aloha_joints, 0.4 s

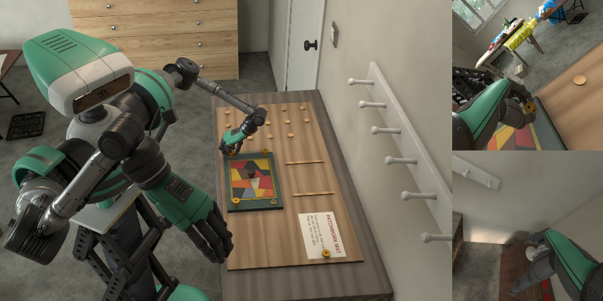R joints 120 43 -66 65 -103 106 -161, 508 -305 691, 0 0 -100, 100 0 0, 96, tips 15 -12 123, 21 106 124, 4 106 125, -13 107 122, -28 104 102. L joints -41 70 14 86 85 -99 -166, 137 542 63, -4 -2 -100, 90 43 -5, 21, tips 14 -28 125, 24 -63 125, 6 -65 126, -10 -43 56, -22 -41 51. Torso joints 441. Base. Camera 797 -716 1319, -36 66 -66, 89 45 -4
[-0.719, 1.230, 0.243, 1.497, 1.491, -1.732, -2.901, 0.22, 0.014, -0.028, 0.125, 0.024, -0.063, 0.125, 0.006, -0.065, 0.126, -0.010, -0.043, 0.056, -0.022, -0.041, 0.051, 2.102, 0.743, -1.147, 1.133, -1.803, 1.845, -2.803, 1.00, 0.015, -0.012, 0.123, 0.021, 0.106, 0.124, 0.004, 0.106, 0.125, -0.013, 0.107, 0.122, -0.028, 0.104, 0.102, 0.441, 0.000, 0.000, 0.000]

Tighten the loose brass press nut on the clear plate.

[-0.762, 0.989, 0.538, 1.340, 1.721, -1.672, -2.343, 0.28, 0.015, -0.025, 0.125, 0.024, -0.067, 0.126, 0.006, -0.068, 0.126, -0.010, -0.043, 0.056, -0.021, -0.041, 0.051, 2.100, 0.746, -1.147, 1.138, -1.802, 1.844, -2.801, 1.00, 0.015, -0.012, 0.123, 0.021, 0.106, 0.124, 0.004, 0.106, 0.125, -0.013, 0.107, 0.122, -0.028, 0.104, 0.102, 0.442, 0.000, 0.000, 0.000]
